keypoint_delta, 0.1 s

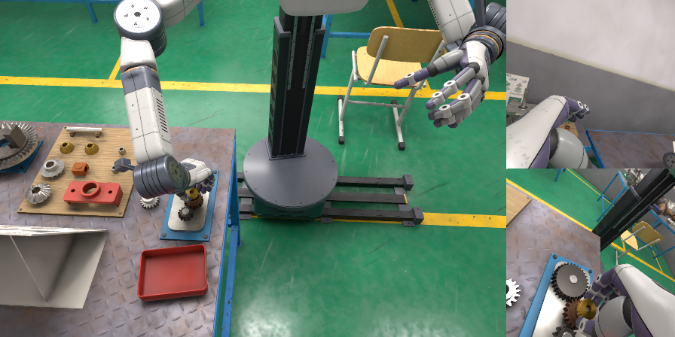R -152 710 494, 1 100 0, 34 0 94, 24, tips 16 27 124, 21 66 126, 3 65 124, -12 61 122, -27 62 109. L 267 363 446, -87 44 -23, -6 36 93, 96, tips 15 12 123, 21 -106 124, 4 -106 125, -13 -107 122, -28 -104 102. Base. Camera 1547, 0 78 63, 100 0 0

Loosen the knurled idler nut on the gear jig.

R501499500517500513478500488t501526491i499482494m501494498r500500500 L500500501 B500500500
